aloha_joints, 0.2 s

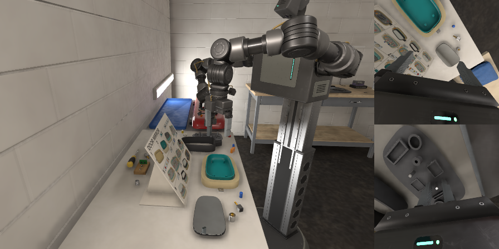R joints 64 69 -124 123 -39 -36 3, 238 -412 22, 0 0 -100, -80 -59 0, 25. L joints 106 9 -111 79 -75 19 159, 585 106 309, 0 0 -100, 0 100 0, 110. Torso joints 939. Base. Camera 1090 738 625, -47 -81 -35, -86 50 0
[1.848, 0.155, -1.935, 1.374, -1.309, 0.331, 2.784, 1.00, 1.109, 1.198, -2.173, 2.139, -0.675, -0.635, 0.048, 0.23, 0.939, 0.000, 0.000, 0.000]

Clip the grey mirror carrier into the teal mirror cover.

[1.848, 0.155, -1.935, 1.374, -1.309, 0.331, 2.784, 1.00, 1.107, 1.198, -2.173, 2.140, -0.673, -0.636, 0.047, 0.00, 0.939, 0.000, 0.000, 0.000]
